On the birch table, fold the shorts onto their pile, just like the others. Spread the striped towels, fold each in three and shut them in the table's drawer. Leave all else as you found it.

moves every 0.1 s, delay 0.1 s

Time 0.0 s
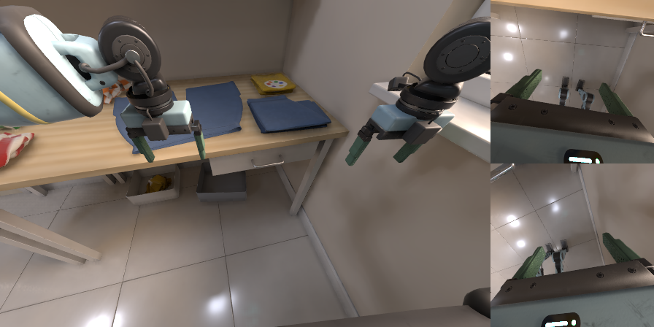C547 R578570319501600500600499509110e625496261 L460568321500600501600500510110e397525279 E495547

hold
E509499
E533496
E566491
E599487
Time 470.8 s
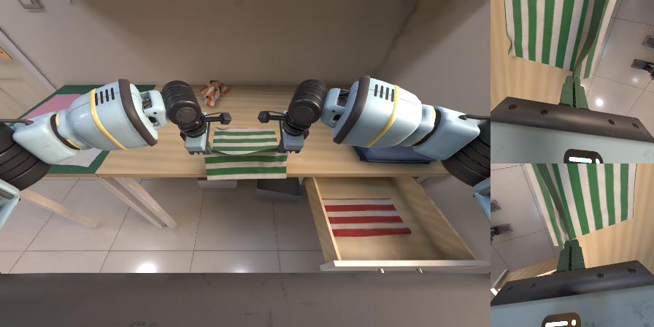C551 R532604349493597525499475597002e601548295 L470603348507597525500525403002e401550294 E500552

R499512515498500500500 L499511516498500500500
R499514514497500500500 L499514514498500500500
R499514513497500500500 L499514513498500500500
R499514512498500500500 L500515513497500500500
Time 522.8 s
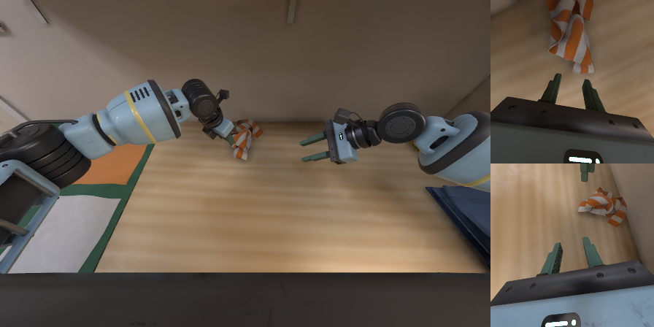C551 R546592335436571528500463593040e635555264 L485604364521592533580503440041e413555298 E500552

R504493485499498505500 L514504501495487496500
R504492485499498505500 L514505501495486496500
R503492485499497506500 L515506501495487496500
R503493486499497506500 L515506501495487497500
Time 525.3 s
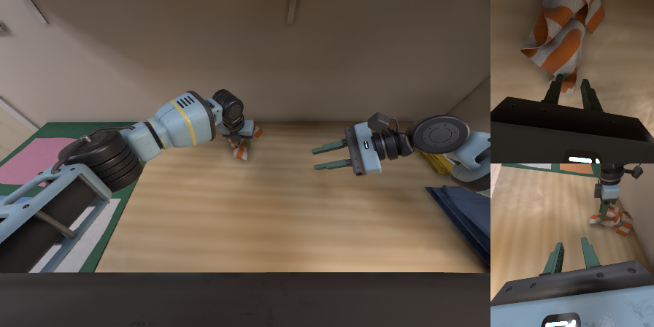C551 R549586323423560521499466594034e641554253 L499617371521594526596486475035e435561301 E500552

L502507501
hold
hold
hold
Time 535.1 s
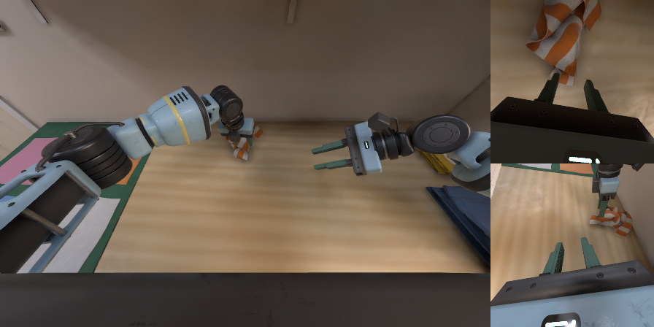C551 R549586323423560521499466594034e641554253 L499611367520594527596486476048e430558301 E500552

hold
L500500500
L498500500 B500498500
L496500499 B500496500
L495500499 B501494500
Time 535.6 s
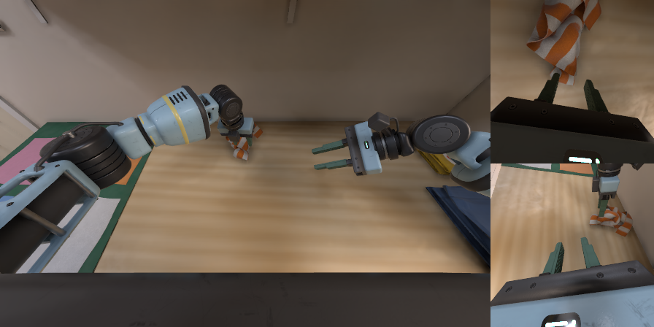C551 R549585323423560521499466594034e641553253 L499611366521594527596486476048e430558301 E500552

L493500500 B501492500
L491500500 B501491500
R500500500 L490500499 B501489500
L488500499 B501488500
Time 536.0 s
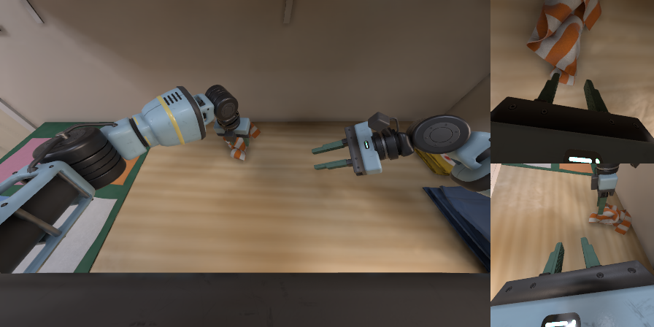C551 R549586323423560521499466594034e641553253 L495611366521594527596486476048e427558301 E500552

L487500499 B501487501
L487500498 B501486501
L486500499 B501485500
L485500499 B502485500
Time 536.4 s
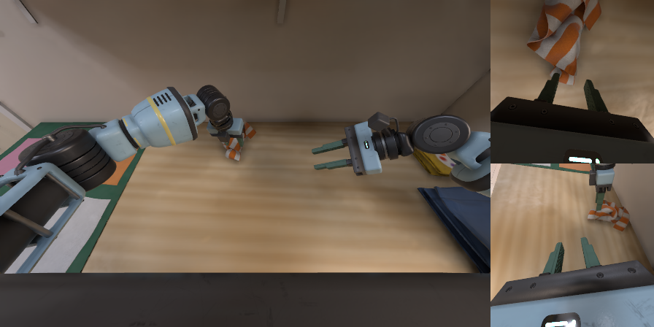C551 R549585323423560521499466594034e641553253 L490611365521594527596486476048e421559300 E500552

L485501499 B502485500
L485501499 B502484500
L485500498 B501484500
L486500498500501500500 B501485501
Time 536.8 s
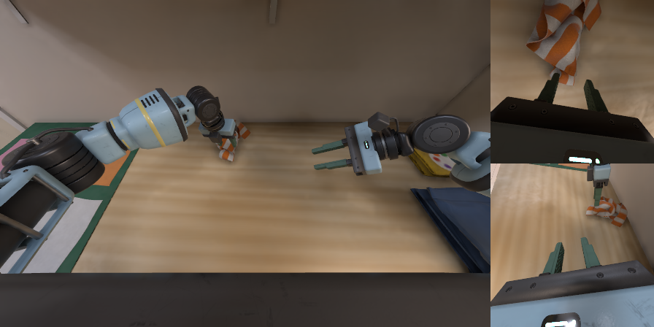C551 R549585323423560521499466594034e641553253 L483611365521594527596486476048e416559298 E500552

L487500498 B501486501
L486500499 B502487500
L488500499 B502488500
L490500500 B501489500
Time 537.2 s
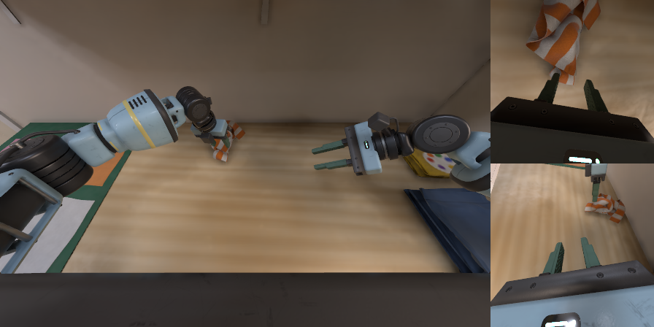C551 R549585323423560521499466594034e641554253 L477611364521594527596486475048e410560296 E500552

L491500499 B500491500
L493500499e495496499 B500493500
L494500499 B501494500
L496500500 B501496500
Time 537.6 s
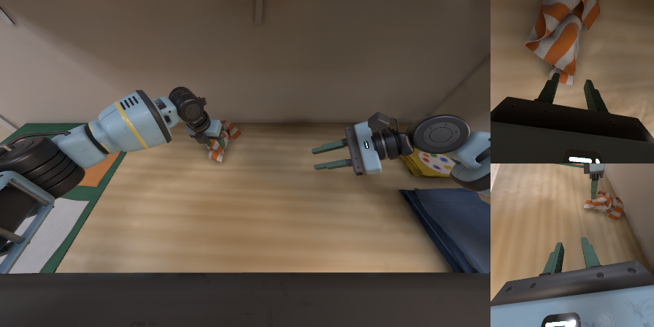C551 R549585323423560521499466594034e641554253 L473611364521594527596486475048e407559295 E500552

hold
L499500500
hold
hold
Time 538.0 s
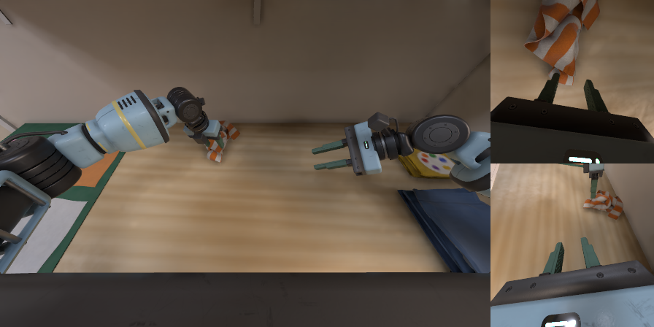C551 R549586323423560521499466594034e641554253 L472611364521594527596486475048e406559295 E500552

hold
L500501499498500502500
L500503497496501505500
L501504496495502507500
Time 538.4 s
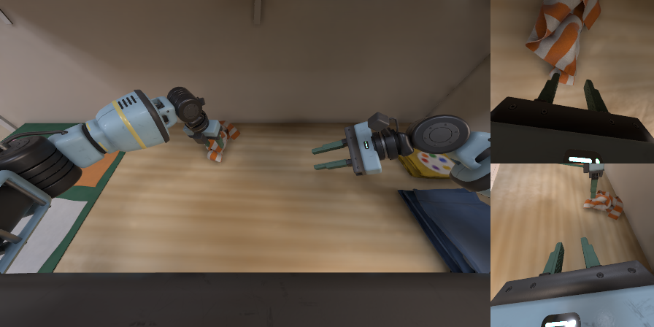C551 R549586323423560521499466594034e641554253 L472611363520595525596487475048e407559295 E500552

L500506495493502509500
L500506495492502510500
L500505495493502510500
L500505495493502510500
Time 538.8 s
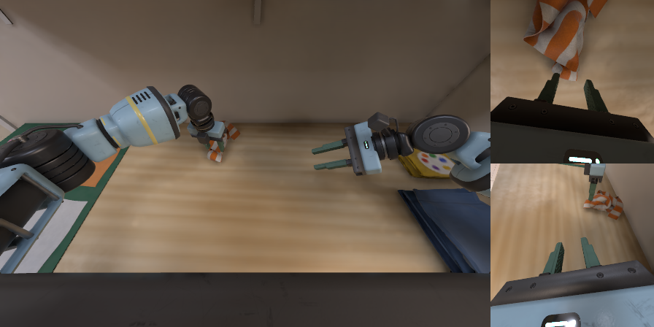C551 R549586323423560521499466594034e641554253 L472614362508599515596496473048e414557298 E500552

L499505495493501510500
L500504496494501508500
L500502497495501506500
hold
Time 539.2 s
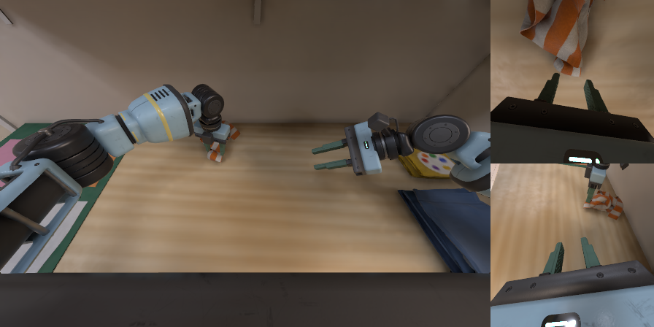C551 R549586323423560521499466594034e641554253 L472616359494600505595507471048e423556301 E500552

hold
L501504501
L502507502
L503510502
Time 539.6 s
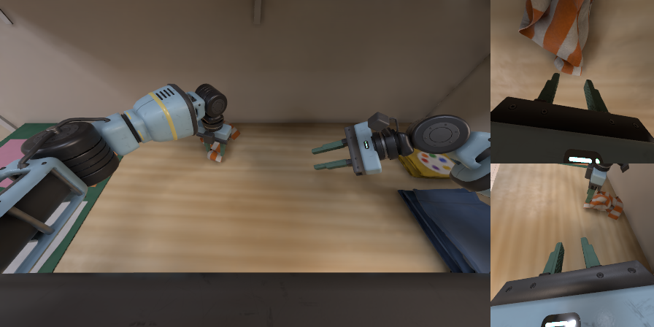C551 R549586323423560521499466594034e641554253 L472616359492600503595509470048e425556301 E500552

L503512503
L503513502
L502513501
L501514500
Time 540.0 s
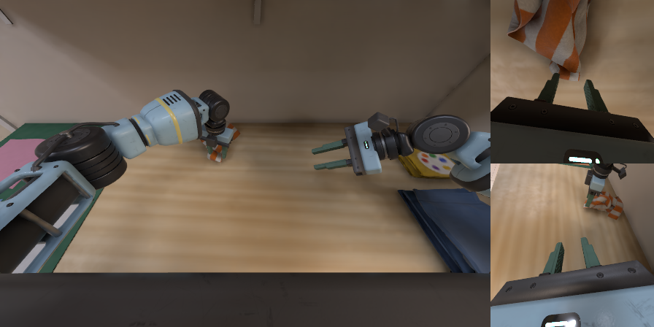C551 R549586323423560521499466594034e641554253 L473622360492600503595509470048e429559301 E500552

L500513500
L500511500
L500508500
L500504500
